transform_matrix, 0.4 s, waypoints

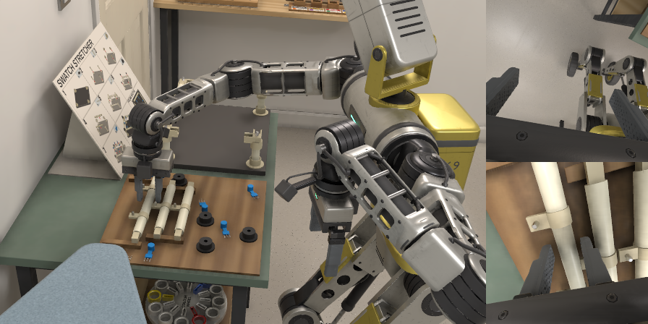R 547 -128 38, 0 0 -100, -98 20 0, 33. L 239 295 223, 0 0 -100, 0 -100 0, 110. Base. Camera 508 1121 920, -12 -84 -53, -99 11 5
right matrix: -0.204 -0.979 -0.002 0.547 -0.979 0.204 -0.003 -0.128 0.003 0.002 -1.000 0.038; gripper: 0.033
left matrix: 1.000 0.001 0.000 0.239 0.001 -1.000 -0.001 0.295 0.000 0.001 -1.000 0.223; gripper: 0.110
base: 0.000 0.000 0.000

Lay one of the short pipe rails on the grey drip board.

right matrix: -0.203 -0.979 -0.001 0.547 -0.979 0.203 -0.003 -0.128 0.004 0.001 -1.000 0.032
